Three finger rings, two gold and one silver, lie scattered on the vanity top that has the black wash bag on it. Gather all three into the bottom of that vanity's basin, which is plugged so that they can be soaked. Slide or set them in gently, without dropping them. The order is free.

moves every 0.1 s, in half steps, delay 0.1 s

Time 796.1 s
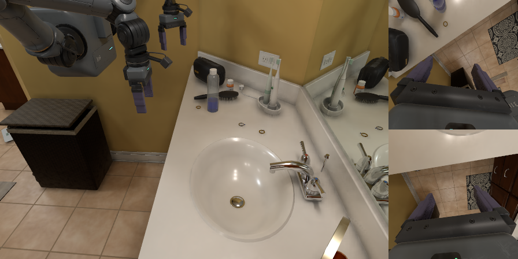C535 R458599422501600500495500400094e391509391 L474582516500600497426498433094e449502589

hold
B500497500
B500490499
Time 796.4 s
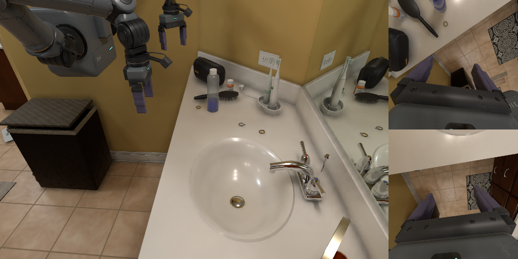C535 R458599422501600500495500400094e391509391 L474582516500600497426498433094e449502589

B501480497
B502470496
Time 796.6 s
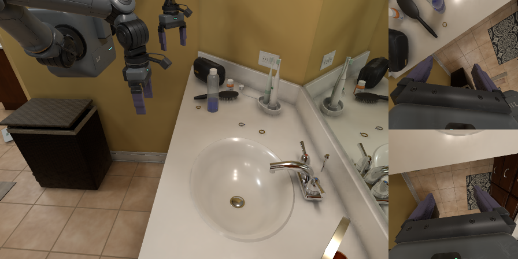C535 R457599420501600500495501400094e391509389 L474582513500600497426498433094e449502587

B502462495
B502454494
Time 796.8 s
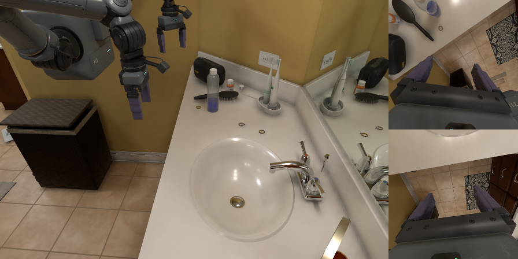C535 R457599411501600500494500400094e390509382 L474582505500600497426498433094e449502581

B502447493
B502441492
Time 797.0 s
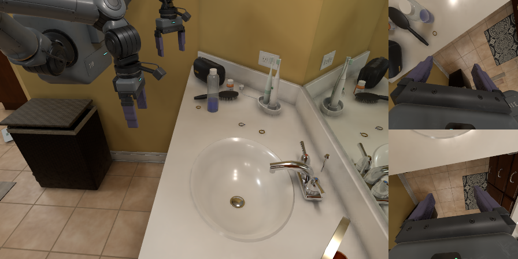C535 R455599400501600500493500400094e389509372 L473582493500600497425498434094e450502570

B502437491
B502435491
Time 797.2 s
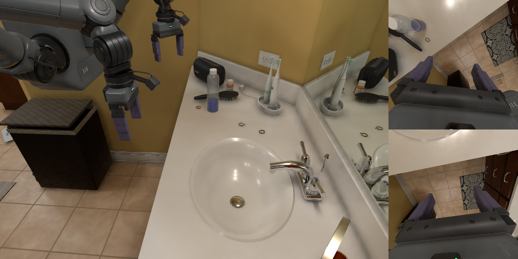C535 R453599385501600500492500400094e386509359 L472582478500600497424498435094e450502556

B502434491
B502434491
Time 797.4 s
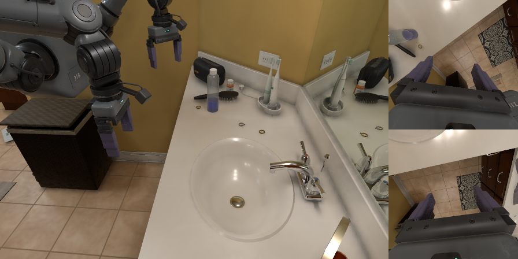C535 R450599369501600500491500400094e383509344 L471582462500600497423498436094e450502540

B502436491
B503439492
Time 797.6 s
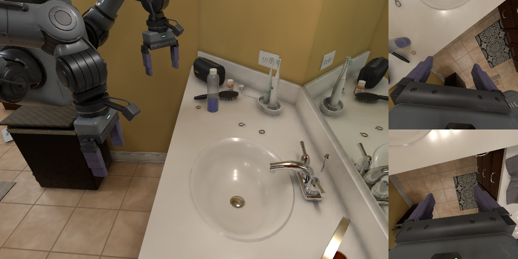C535 R448599353501600500489500401094e380509329 L470582446500600497422498437094e449502524

B503444493
B502450493
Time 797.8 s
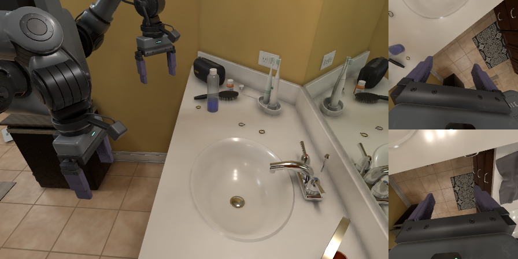C535 R445599339501600500488500401094e377509315 L468582431500600497421498438094e449502509

B501457494
B501465495
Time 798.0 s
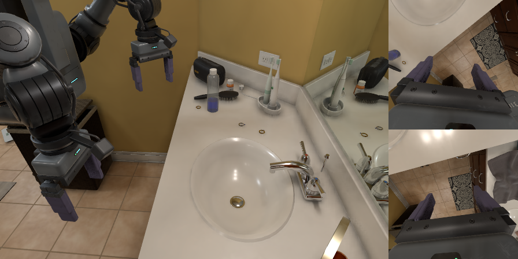C535 R443599327501600500487500401094e375509304 L467582419500600497421498439094e448502497

B501474497
B501484498
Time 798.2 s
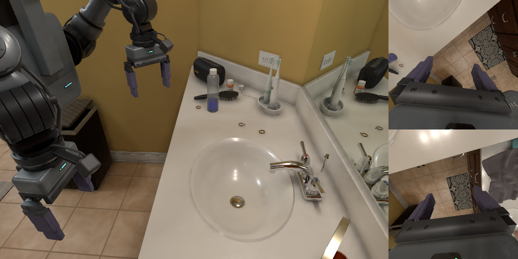C535 R441599319501600500486500401094e372509296 L466582411500600497420498440094e448502488

hold
hold
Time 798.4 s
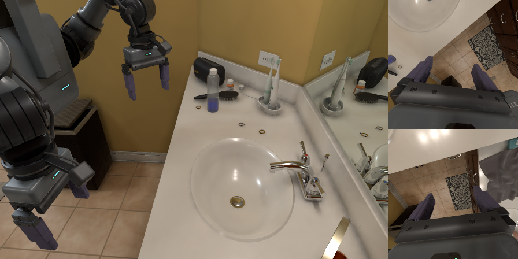C535 R441599316501600500486500401094e372509291 L466582408500600497420498440094e447502484

hold
hold
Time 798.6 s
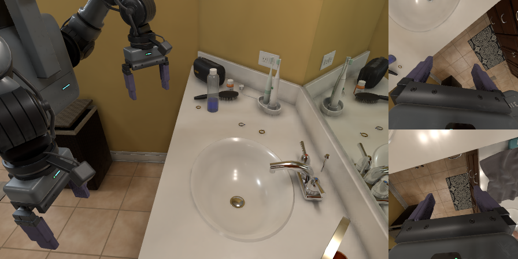C535 R441599317501600500486501401094e371509291 L466582409500600498420498440094e447502484

hold
hold
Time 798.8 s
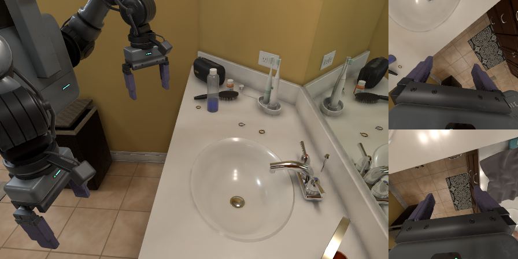C535 R441599317501600500486500401094e372509292 L466582409500600497420498440094e447502484

hold
L520512514499492496466
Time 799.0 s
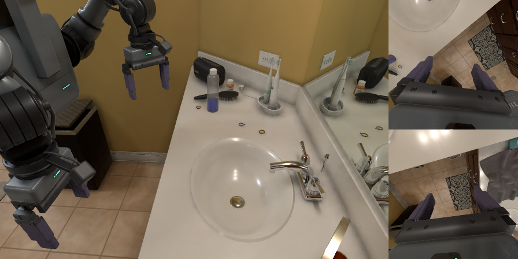C535 R441599317501600500486500401094e372509292 L466582409500600497420498440094e447502484

L542526529497484491500
L560538542496478487500
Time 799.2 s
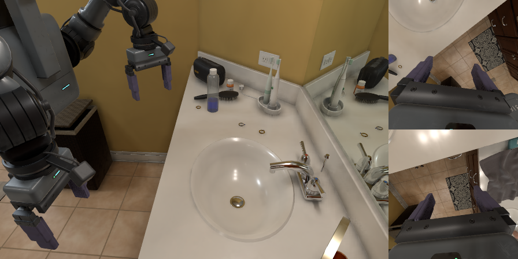C535 R441599317501600500486500401094e372509292 L469584411502600497423499436094e448503485

L570544549495474483500
L574548553495472483500
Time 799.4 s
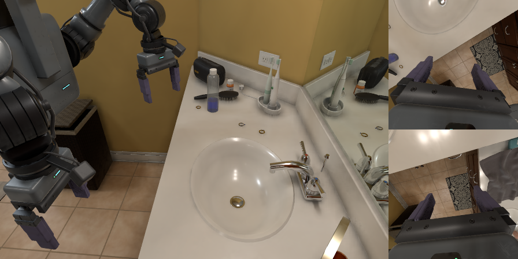C535 R441599317501600500486500401094e372509292 L476589416508600495429502430089e450506489

L576548555495470483500
L576548555495470483500
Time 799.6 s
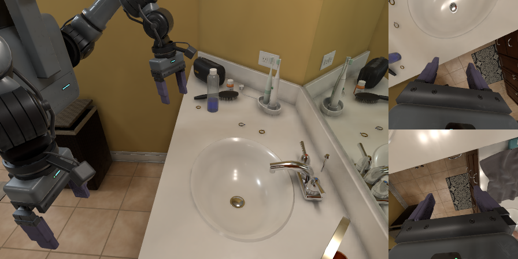C535 R441599317501600500486500401094e372509292 L484594422514599494437505422060e452509494

L573546555495472483500e509526533
L574546553495472483500
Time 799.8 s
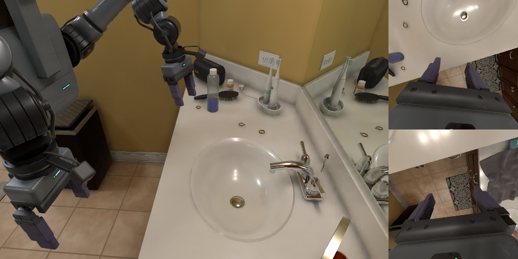C535 R441599317501600500486500401094e372509292 L493600428521598494447507415060e454513499

L576546555496472482500
L574546556496472482500
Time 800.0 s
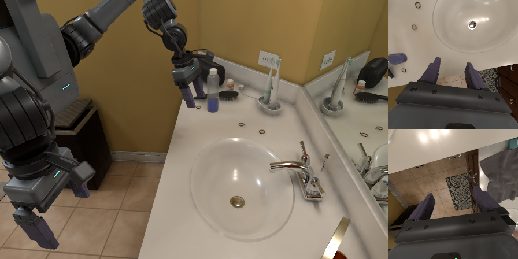C535 R441599317501600500486500401094e372509292 L501605434528596495457508410060e455516502

L574546556495470483500
L576546555495470483500
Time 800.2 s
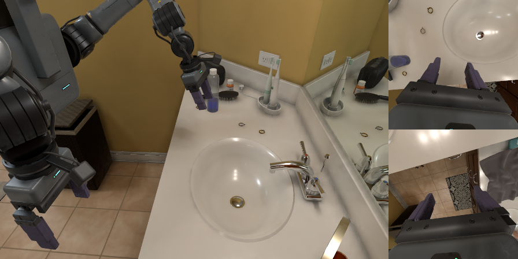C535 R441599317501600500486500401094e372509292 L509610440535594497468509406060e456520505

L574546553495472483500e518552524
L573546555495472483500e517556526
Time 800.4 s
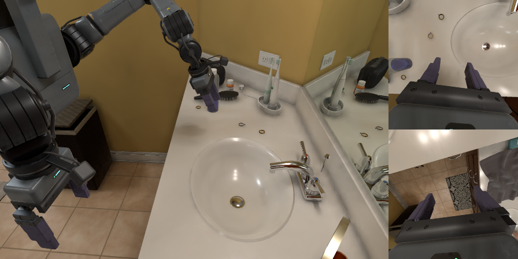C535 R441599317501600500486500401094e372509292 L518615447541591500480509402060e458524508

L574546556495472483500e517562526
L574544556496472482500e515558519
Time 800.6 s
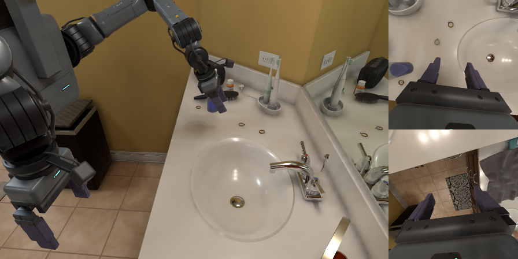C535 R441599317501600500486500401094e372509292 L526621453546589502491507401060e460531510

L574544556496472482500e513544507
L573546555495472483500
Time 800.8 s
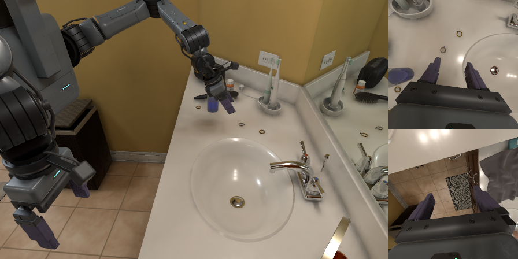C535 R441599317501600500486500401094e372509292 L534626459551586506502506400060e462537513

L570544552495472483500
L559534543495478486500
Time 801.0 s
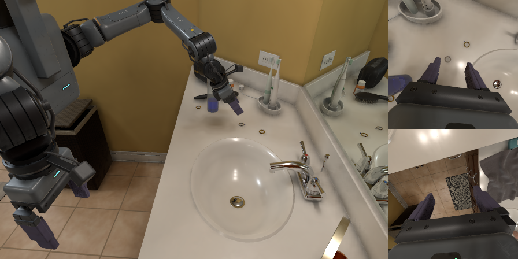C535 R441599317501600500486500401094e372509292 L542631466556582511514504401060e463542513

L543524530496484490500
L522512514499492493500
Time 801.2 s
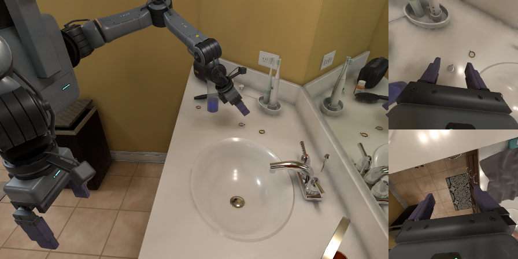C535 R441599317501600500486500401094e372509292 L548635471558580514522501402060e464546512

hold
L500500500
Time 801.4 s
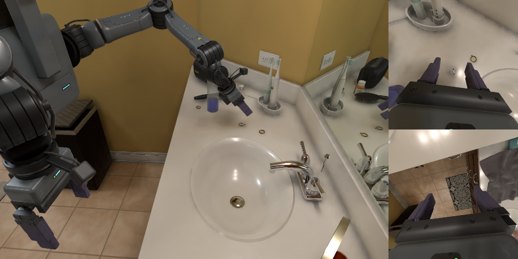C535 R441599317501600500486500401094e372509292 L550636472560579515524500403060e465547512

hold
L496498499500500500484
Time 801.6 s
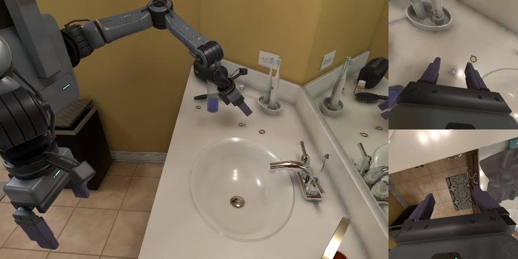C535 R441599317501600500486500401094e372509292 L550636472560579515524500403060e465547512

L472496491
L446494485
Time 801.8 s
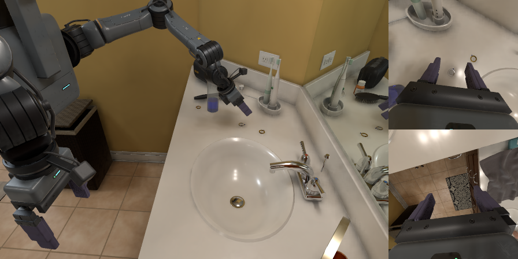C535 R441599317501600500486500401094e372509292 L549635471560579515524500403060e465547512

L422490481
L410488479
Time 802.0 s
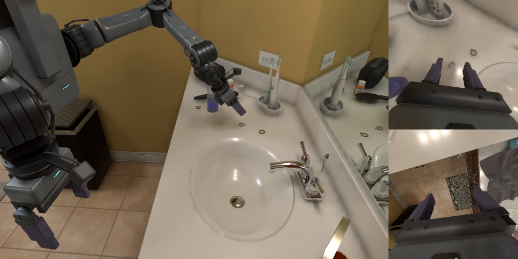C535 R441599317501600500486500401094e372509292 L541634469560579515524500403044e464546514

L420492481
L441494485
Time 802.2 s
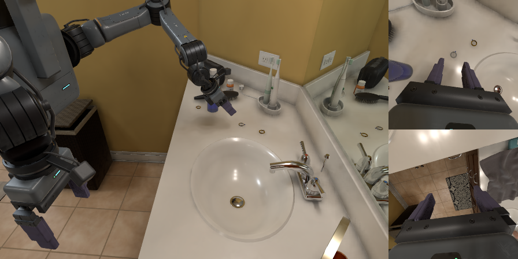C535 R441599317501600500486500401094e372509292 L531633467560578515524500403044e462545516

L470496493
hold
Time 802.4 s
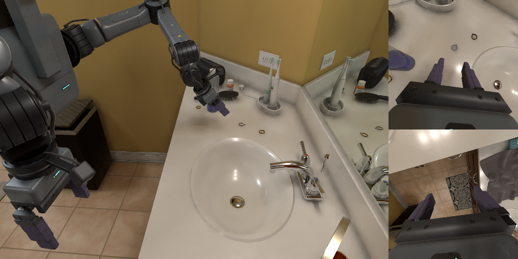C535 R441599317501600500486500401094e372509292 L526632466560578515524500403044e462544517

L500500500
hold
L503504500
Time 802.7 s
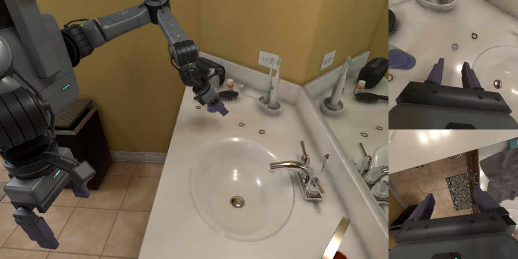C535 R441599317501600500486500401094e372509292 L526632466560579515524500403044e462544517

L518512504500504500500
L535522508500508500500
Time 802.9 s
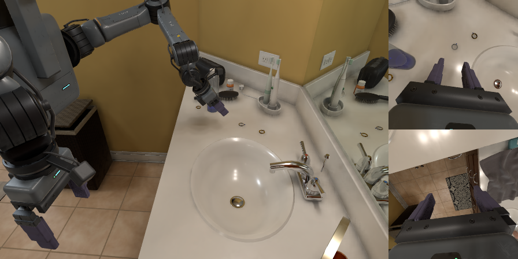C535 R441599317501600500486500401094e372509292 L526633466560579515524500403044e462544517

L547528510500508500500
L549530511499510501500
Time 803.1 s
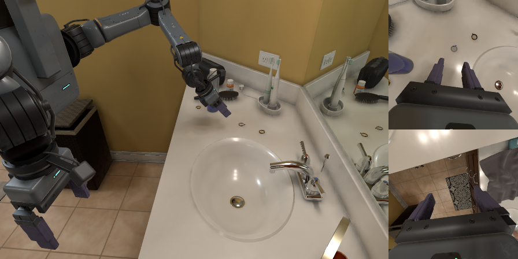C535 R441599317501600500486500401094e372509292 L530635466560579513521500402044e462546518

L552532511499512501500
L551532512500512500500
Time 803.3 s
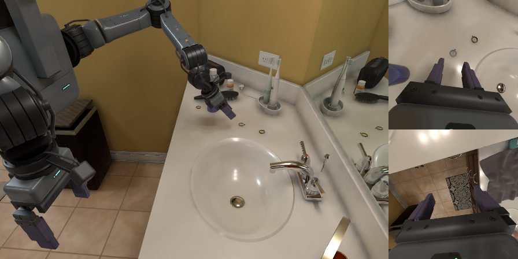C535 R441599317501600500486500401094e372509292 L535639468560579511517500402044e462548518

L545530509500510500500
L538528508499508499500e503530503
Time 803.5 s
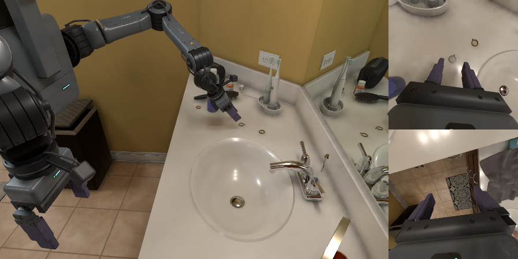C535 R441599317501600500486500401094e372509292 L541642469560579508513500401044e463551518

L525528506499506499500e501528504
L510528504e504520499
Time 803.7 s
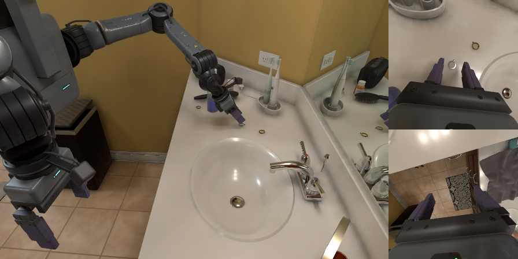C535 R441599317501600500486500401094e372509292 L546645470561579506510500400044e463554518

L503524500e506518497
L501524499e504514496
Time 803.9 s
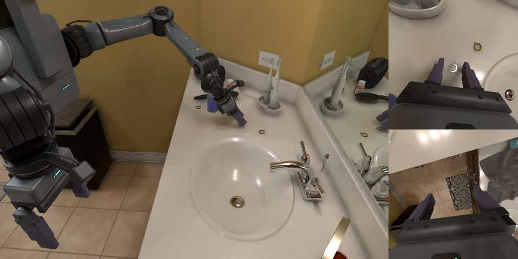C535 R441599317501600500486500401094e372509292 L547649470561579505509500400044e463556518

L499516501
hold
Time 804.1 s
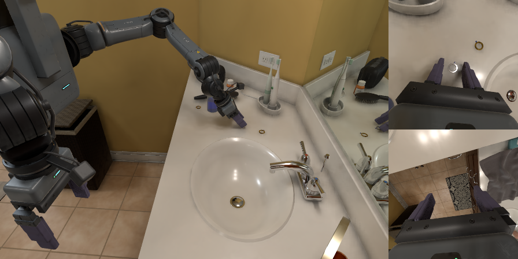C535 R441599317501600500486500401094e372509292 L547651470561579505509500400044e464558517

L499504501500500500460
L500504500500500500460
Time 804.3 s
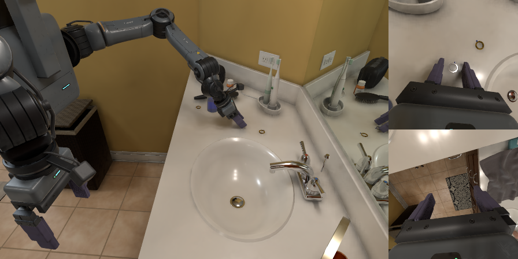C535 R441599317501600500486500401094e372509292 L547651470561579505509500400044e464558517

L500504500500500500460
hold
hold
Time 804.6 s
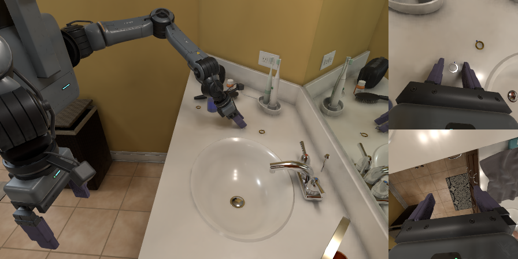C535 R441599317501600500486500401094e372509292 L547651470561579505509500400041e464558517

L499504499500500500466
hold
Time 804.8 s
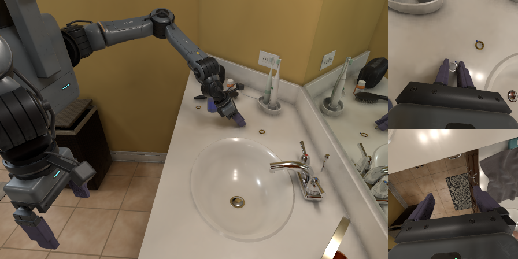C535 R441599317501600500486500401094e372509292 L547651470561579505509500400022e464558517

hold
L499494499
L499474496
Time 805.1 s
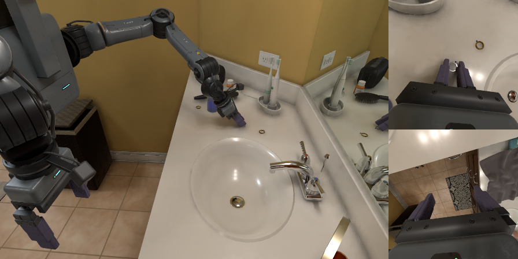C535 R441599317501600500486500401094e372509292 L547651470561579505509500400022e464558517

L500458494
L500456494
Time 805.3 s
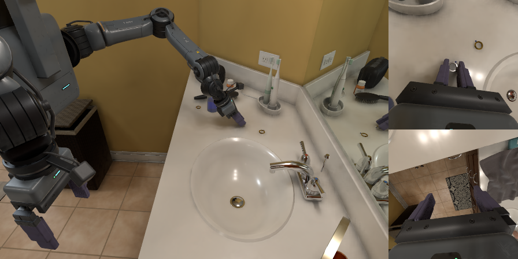C535 R441599317501600500486500401094e372509292 L547649470561579505509500400022e464557518

L499468496
L500486497
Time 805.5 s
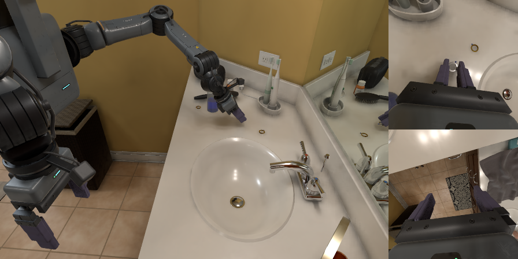C535 R441599317501600500486500401094e372509292 L547644469561579505509500400022e463555518

hold
hold
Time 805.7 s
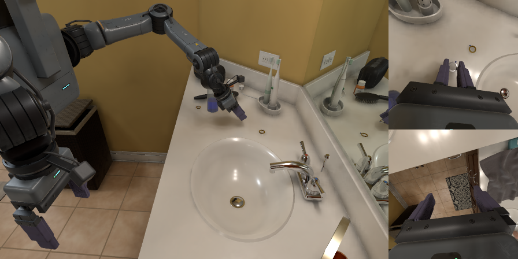C535 R441599317501600500486500401094e372509292 L547642469561579505509500400022e463554518

hold
L496500473500504500500
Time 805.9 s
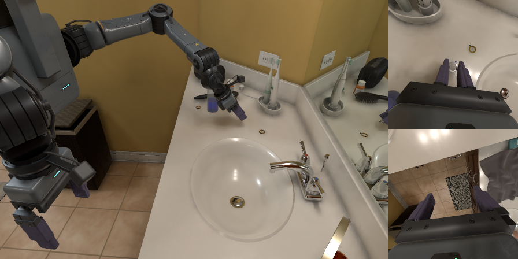C535 R441599317501600500486500401094e372509292 L547642469561579505509500400022e463554518

L494500445501510501500
L490500421501514501500
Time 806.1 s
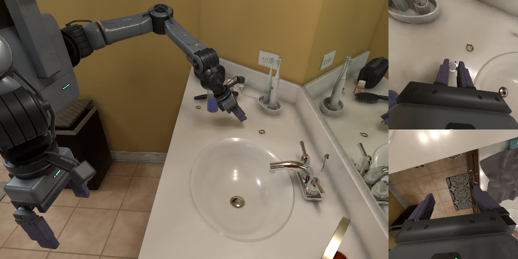C535 R441599317501600500486500401094e372509292 L546642465561579504506500400022e464554517

L487500406499518501500e522494451
L487500401499518501500
